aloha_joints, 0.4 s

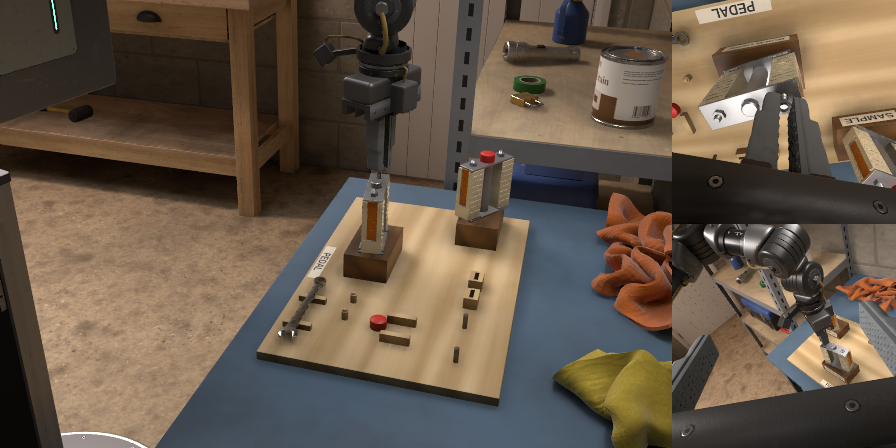R joints 102 44 -53 142 -51 -8 -36, 399 -36 497, 36 90 -23, 91 -40 -15, 110. L joints 110 31 -115 102 -72 14 150, 533 244 156, 0 0 -100, 17 98 0, 9. Torso joints 761. Base. Camera 963 -623 558, -44 77 -46, 87 50 1
[1.922, 0.537, -2.007, 1.778, -1.261, 0.244, 2.610, 0.08, 1.785, 0.762, -0.918, 2.472, -0.882, -0.143, -0.629, 1.00, 0.761, 0.000, 0.000, 0.000]

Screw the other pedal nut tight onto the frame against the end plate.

[1.915, 0.537, -2.007, 1.779, -1.258, 0.238, 2.613, 0.00, 1.785, 0.762, -0.918, 2.472, -0.883, -0.143, -0.629, 1.00, 0.761, 0.000, 0.000, 0.000]
